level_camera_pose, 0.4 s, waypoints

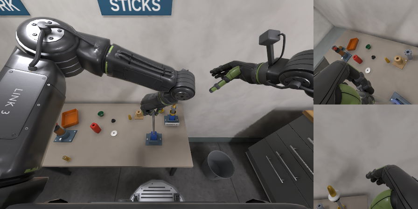R 220 269 360, -63 74 23, 34 0 94, 96, tips 15 -12 123, 21 106 124, 4 106 125, -13 107 122, -28 104 102. L -14 396 299, 2 100 1, 91 -2 -41, 4, tips 16 -36 124, 23 -51 125, 6 -58 126, -10 -40 64, -21 -39 59. Base. Head 0 49. Camera 673, 0 75 66, 100 0 0
R555567340437574523534500594096t500500500i500500500m500500500r500500500l500500500 L496599325502600501591498459004t500500500i500500500m500500500r500500500l500500500 B500500500 E500500

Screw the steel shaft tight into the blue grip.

L497599325502600500576498435000t499492498i500501499m499506497r500500496l501500497
